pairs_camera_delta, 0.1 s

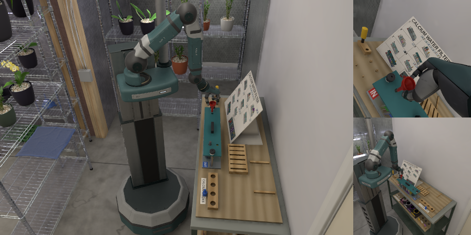R 218 -89 1736, 4 77 63, 98 -16 13, 23, tips 14 20 124, 15 72 126, 7 44 64. Base. Camera 1236, -3 -77 -63

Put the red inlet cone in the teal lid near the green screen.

position x=+0 y=+3 z=+3 rotation rx=+0.0 ry=+0.3 rz=-0.4 grip=-15 thumb thumb_x=+0 thumb_y=+7 thumb_z=-1 index index_x=+1 index_y=-7 index_z=-1 middle middle_x=+0 middle_y=+0 middle_z=+0 | base forward=+0 left=+0 turn_left=+0.0
